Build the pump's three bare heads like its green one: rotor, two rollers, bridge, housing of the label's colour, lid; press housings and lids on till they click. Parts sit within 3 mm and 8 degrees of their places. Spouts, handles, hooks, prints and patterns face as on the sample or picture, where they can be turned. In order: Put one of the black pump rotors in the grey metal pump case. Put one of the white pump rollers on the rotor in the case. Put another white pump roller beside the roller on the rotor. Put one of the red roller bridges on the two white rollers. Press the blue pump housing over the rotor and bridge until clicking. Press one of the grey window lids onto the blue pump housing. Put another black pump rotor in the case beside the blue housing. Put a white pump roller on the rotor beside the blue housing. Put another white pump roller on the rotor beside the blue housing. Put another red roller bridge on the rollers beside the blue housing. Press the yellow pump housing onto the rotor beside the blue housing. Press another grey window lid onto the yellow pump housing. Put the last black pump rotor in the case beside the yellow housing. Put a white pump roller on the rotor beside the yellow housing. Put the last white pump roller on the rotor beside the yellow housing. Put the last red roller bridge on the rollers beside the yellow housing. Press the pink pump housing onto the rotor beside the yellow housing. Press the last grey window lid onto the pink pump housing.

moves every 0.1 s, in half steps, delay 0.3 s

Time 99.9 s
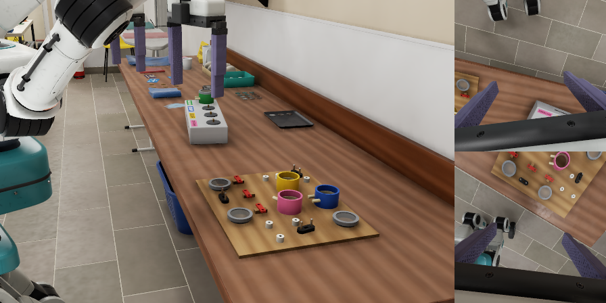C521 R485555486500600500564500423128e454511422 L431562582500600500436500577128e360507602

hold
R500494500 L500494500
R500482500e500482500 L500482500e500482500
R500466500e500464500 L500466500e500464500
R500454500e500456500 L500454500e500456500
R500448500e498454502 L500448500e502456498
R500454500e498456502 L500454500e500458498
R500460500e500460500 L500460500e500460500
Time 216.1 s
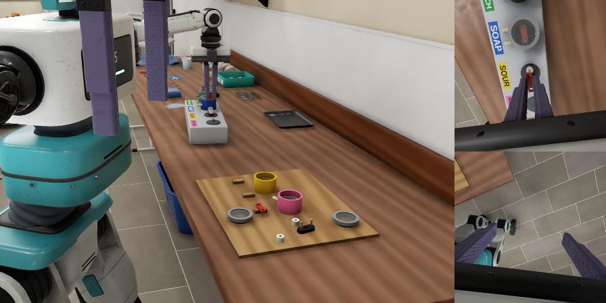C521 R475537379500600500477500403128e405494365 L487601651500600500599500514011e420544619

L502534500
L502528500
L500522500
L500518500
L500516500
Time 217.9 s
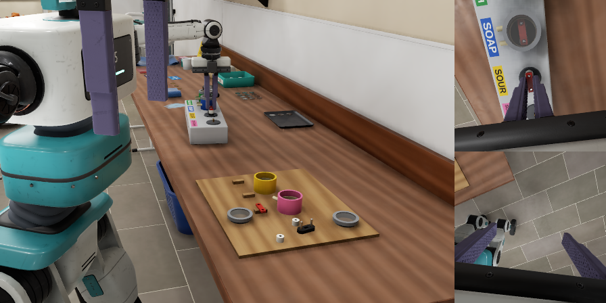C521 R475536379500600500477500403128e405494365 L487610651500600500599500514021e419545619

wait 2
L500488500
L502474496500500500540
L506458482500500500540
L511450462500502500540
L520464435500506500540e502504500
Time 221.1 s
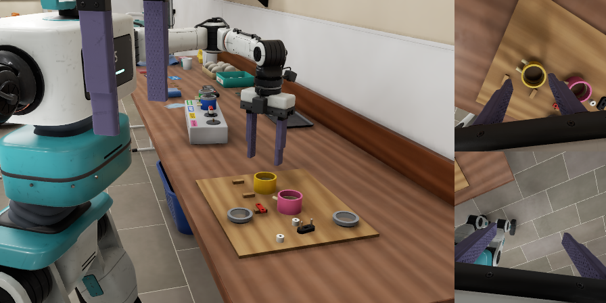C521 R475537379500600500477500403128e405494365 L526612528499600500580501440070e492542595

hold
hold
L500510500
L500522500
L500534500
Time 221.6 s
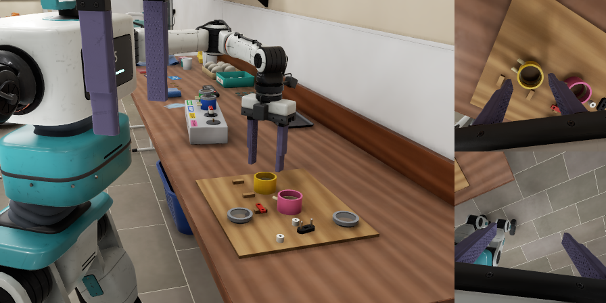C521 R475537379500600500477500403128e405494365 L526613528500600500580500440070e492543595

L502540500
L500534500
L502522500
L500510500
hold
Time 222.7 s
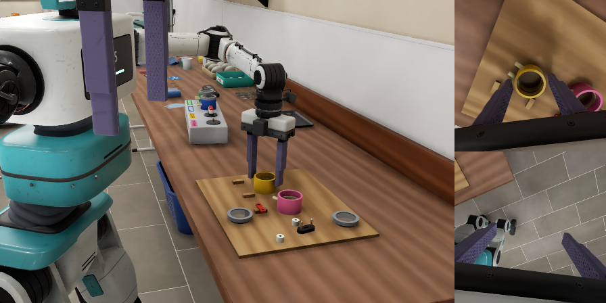C521 R475537379500600500477500403128e405494365 L526623528500600500580500440069e492547595

L500500500500500500490
L500500500500500500490
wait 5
L500486500
L500470502
L498446510500498500500e494474508
L493428522500496500500
L481434550500488500500
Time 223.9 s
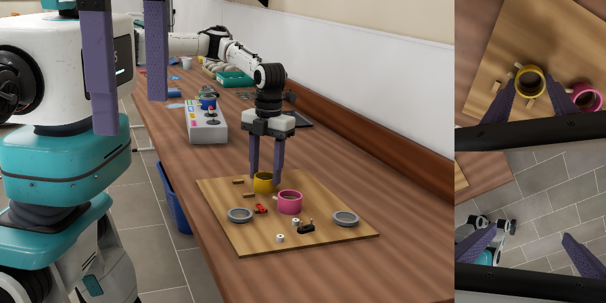C521 R475537379500600500477500403128e405494365 L526621528500600500580500440057e492545595

L474452579500478500500
L468468595500470502500
L468476599500464502500
L468480599502460502500
L466480599502458502500
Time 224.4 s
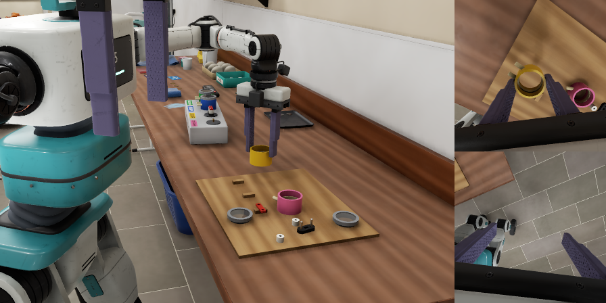C521 R475536379500600500477500403128e405494365 L522606542501600499587499450057e478541607

L466482599502458500500
L468482601502458500500
L468482601500458502500
L466480599500460502500
L466482599502460500500e424512506
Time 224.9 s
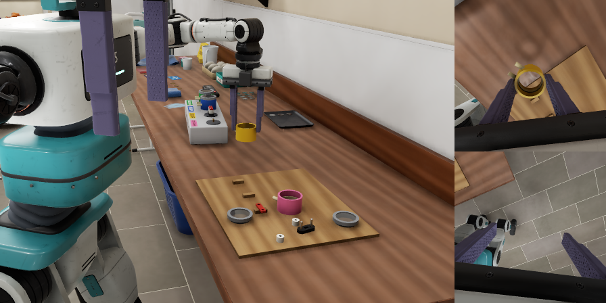C521 R475536379500600500477500403128e405494365 L512600572501600500600499492057e453542619

L468484601502458500500e434514502
L468484601500458500500e440510499
L468486599500460500500
L466488599502460502500e452492497
L466490601502458502500e456480497
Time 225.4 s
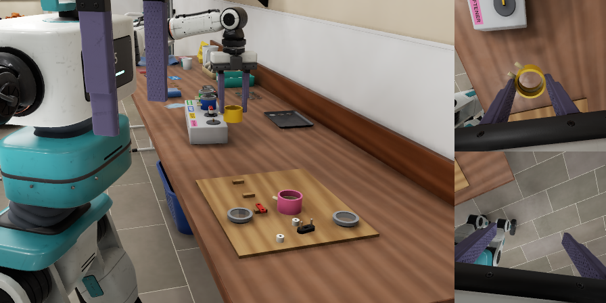C521 R475536379500600500477500403128e405494365 L504595598501600499596500528057e432544621

Re502500500 L467490603502458500500e462476495
L469492603502460500500
L468494601502464500500
L468496599502468500500e488478496
L470504593502478500500
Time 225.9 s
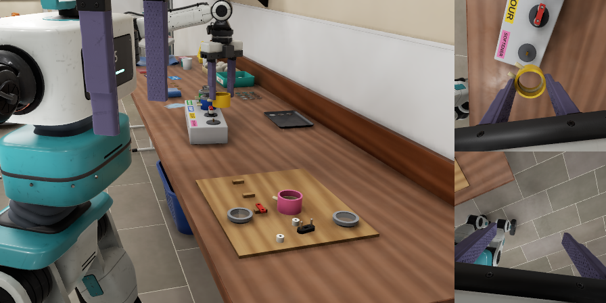C521 R475537379500600500477500403128e405494365 L495592626500600499578500563057e421540619

L474514579502488500500
L485522546502494500500
L496524518
L500516504
hold
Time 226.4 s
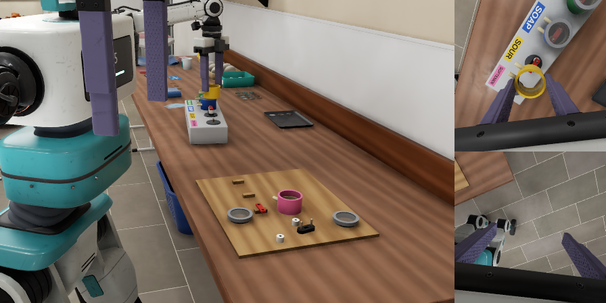C521 R475536379500600500477500403128e405494365 L487593650501600499562501579057e419537619

hold
hold
L502512498
L502528498
L502544500
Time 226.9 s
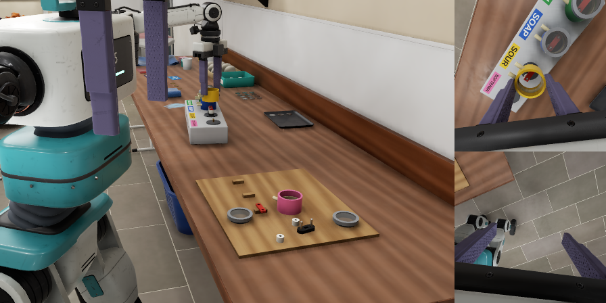C521 R475536379500600500477500403128e405494365 L487596652500600500562500579057e419538619

L500552500
L500542498
L500530500
L500524500
L500522500
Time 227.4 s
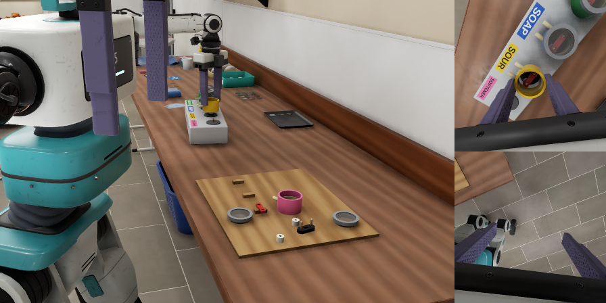C521 R475536379500600500477500403128e405494365 L487607651500600500562500579057e419539619

L500524500
L500530500
hold
hold
L500514500
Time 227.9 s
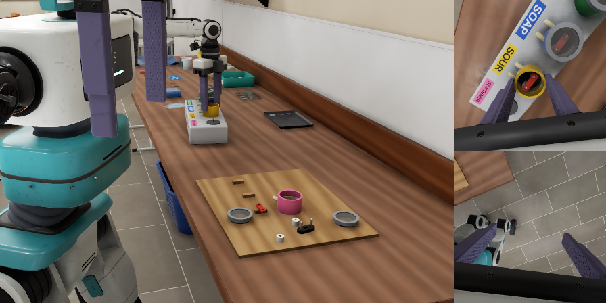C521 R475537378500600501477501403128e405494365 L487610651501600500562499579057e419539619

L500502500
L500498498
hold
hold
hold
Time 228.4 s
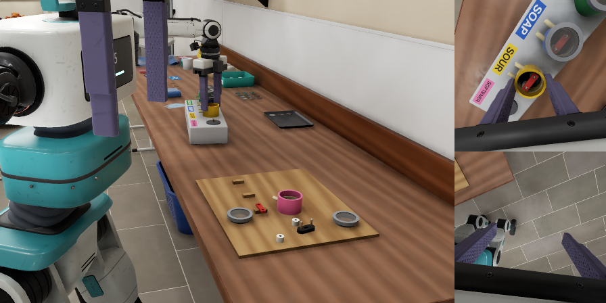C521 R475537379500600500477500403128e405494365 L487610651501600500562499579057e418539619

L500498498498500502510
hold
hold
hold
hold
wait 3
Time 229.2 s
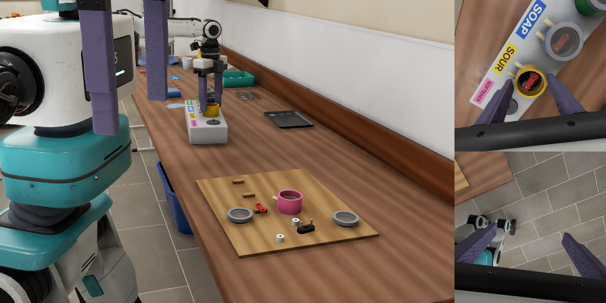C521 R475536379500600500477500403128e405494365 L487610651501600500562500579067e419539619

hold
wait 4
L498488502
L500474498500502500503
L510458482
L519450460e500500500
